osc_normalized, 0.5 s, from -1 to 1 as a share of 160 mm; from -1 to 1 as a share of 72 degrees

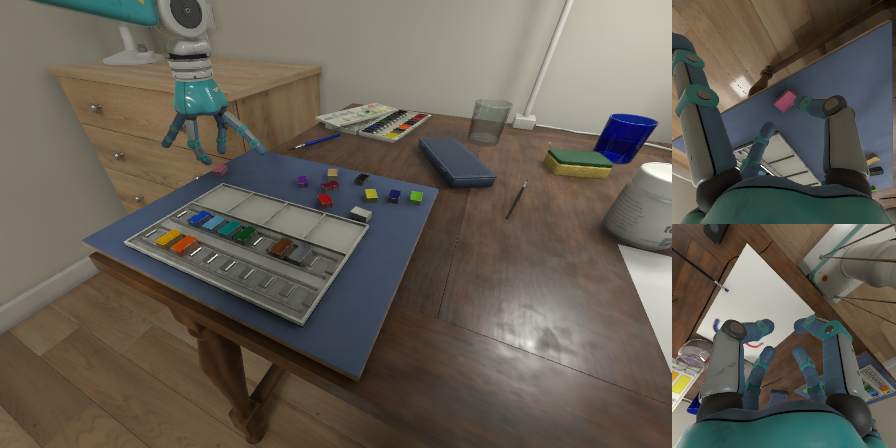R 336 -271 209, 1 1 -100, 0 100 1, 34, tips 0 -24 123, 24 0 123, 0 24 123, -24 0 123. L 491 489 52, -1 -1 -100, 95 31 -1, 34, tips 0 24 123, 96 0 109, 0 -24 123, -96 0 108. Base. Head 29 37. Camera 153 42 267, 70 39 -60, 48 -87 0

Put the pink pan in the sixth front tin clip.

[0.000, 0.000, 0.000, 0.000, 0.000, 0.000, 0.46, 0.000, 0.000, 0.000, 0.000, 0.000, 0.000, 0.000, 0.000, 0.000, 0.000, 0.000, 0.000, 0.007, 0.002, -0.066, 0.001, -0.002, 0.017, 0.45, 0.000, 0.000, 0.000, 0.000, 0.000, 0.000, 0.000, 0.000, 0.000, 0.000, 0.000, 0.000, 0.000, 0.000, 0.000, 0.000, 0.000]
